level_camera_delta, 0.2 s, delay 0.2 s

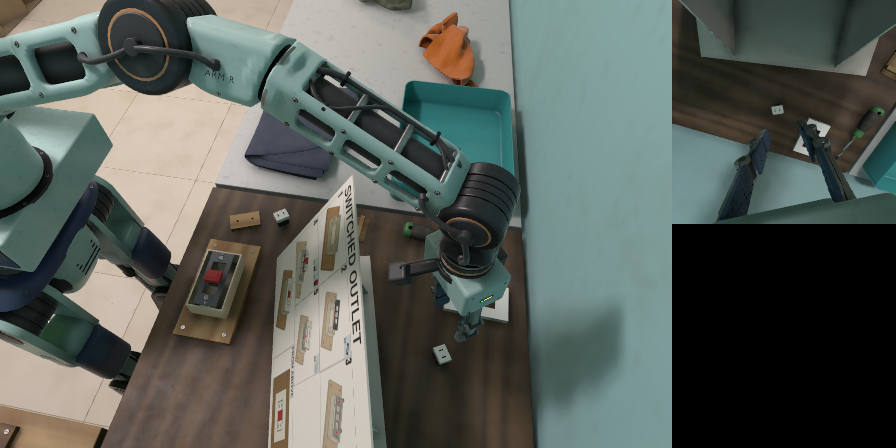R 173 636 258, 12 99 0, -39 5 92, 50. Base. Camera 1601, -1 83 55, 100 1 0

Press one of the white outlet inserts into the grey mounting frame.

R509568487506510497500 B500500500
